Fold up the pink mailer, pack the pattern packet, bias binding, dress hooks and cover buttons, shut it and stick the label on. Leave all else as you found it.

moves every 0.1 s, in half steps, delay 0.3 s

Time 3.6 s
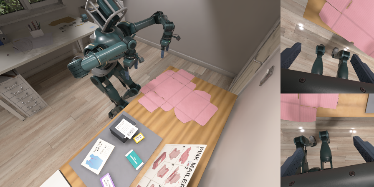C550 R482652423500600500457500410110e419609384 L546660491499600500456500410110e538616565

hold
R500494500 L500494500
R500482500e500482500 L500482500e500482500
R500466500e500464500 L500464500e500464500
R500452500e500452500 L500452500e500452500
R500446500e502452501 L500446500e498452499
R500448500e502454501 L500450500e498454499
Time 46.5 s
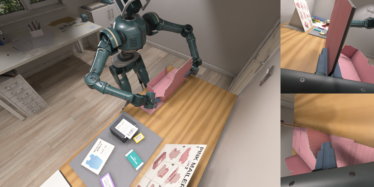C550 R531694400570561538482566427000e421644399 L579675439435500424424493565002e598636543

R518498535472516518500
R523500531472518518500e546480487
R529500525473518516500
R533500519473518516500
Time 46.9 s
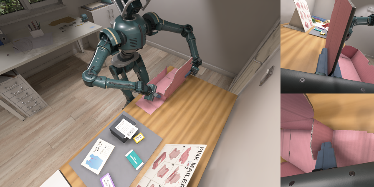C550 R533694408565575516466547418000e423637396 L579675439435500424424493565002e598636543

R535502512472518518500
R538504507473518516500
R545504500478516512500
R548506495485510509500
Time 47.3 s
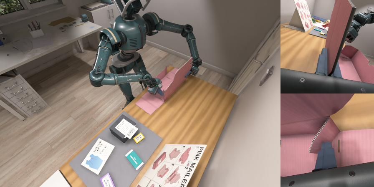C550 R539694412555583492451525417000e437636394 L579675439435500424424493565002e598636543

R534506495
R511496497
R485462502500502500500e485476493
R466426509501502503500e474456488
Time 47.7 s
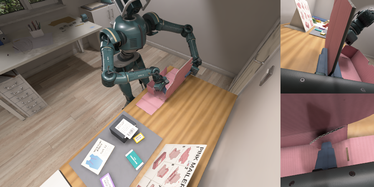C550 R548695412548585479443511418000e452637396 L580675439436500423423493564002e598636543

R451416518504502512500
R440430531509502520500 L498504499
R429458545509502523500 L492504505495500492500
R420484556510502525500 L486502510490500486500
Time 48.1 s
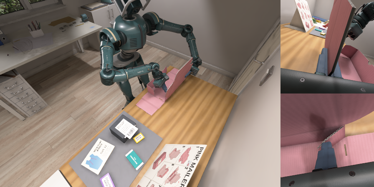C550 R542683414545587479442510419000e448630394 L580675439436500423423493564002e598636543

R415500564509502527500e492482497 L484502511487500483500
R415504564509504527500 L484504511489500484500
R416510563510504525500
R419518560510504525500 L496504502
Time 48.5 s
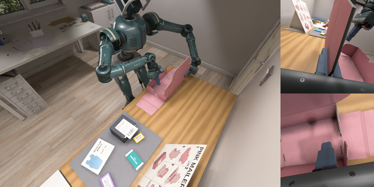C550 R526677425530594484439506421000e446626393 L577675441436499423423503564002e598636546

R440550543509502520500 L500504500501498498500
R469574523506500513500
R496558502505500508500
R516522486
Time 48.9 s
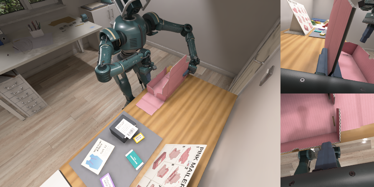C550 R511682436514598489437500422000e445627393 L576675442436499423423508564002e598636548

R524502480
R520496480
R496486481
R466474476e453478496
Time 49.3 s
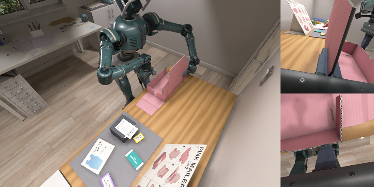C550 R512689435511599491437500422000e446631394 L576675442436499423423508564002e598636548

R449472454e419472497
R447478426499500502500
R453484409501500506500
R463488406503500507510
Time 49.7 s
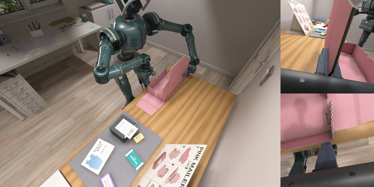C550 R507685429511599491437500422000e437627393 L576675442436500423423508563002e598636548

R479496402503502507507
R491502398502502508511
R502508395504500509500
R506512397504500509514
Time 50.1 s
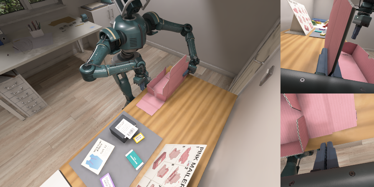C550 R499682409507599493437499423004e422625395 L576675442436500423423508563002e598636548

R504526403503500507500
R501544413503500507500
R492568434500500507500
R486582458500500504500e513518499
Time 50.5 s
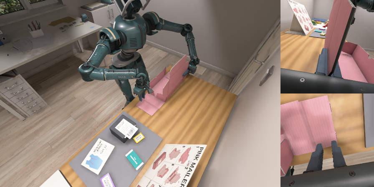C550 R500685388501600496437498423020e424626395 L576675442436499423423508563002e598636548

R487570480501500503500e504516500
R494542494
R500520500
hold
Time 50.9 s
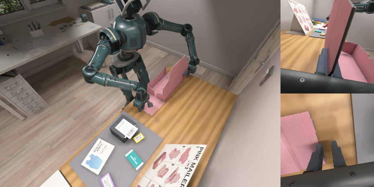C550 R497700378498600498437497423020e426629395 L576675442436500423423508563002e598636548

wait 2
R503500499
R503502495
R504504493498498499500
R503508495
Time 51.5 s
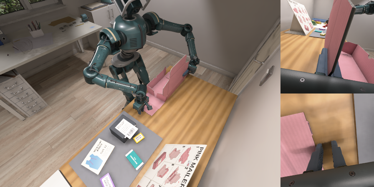C550 R497702378498600497437496423020e427630395 L576675442436500423423508563002e598636548

R501512498500500500500
R500514500
R500512500
R500500500 L500500500500500500500
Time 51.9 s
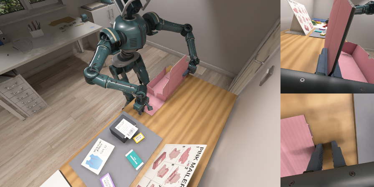C550 R498703377498600497438496422020e427631395 L576675442436500423423508563002e598636548

hold
hold
hold
hold
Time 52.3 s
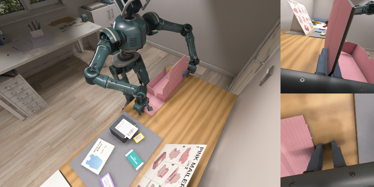C550 R498704377498600497437496422020e427631395 L576675442436500423423508563002e598636548

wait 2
R502500501
R502500504
R506500506
R506500506
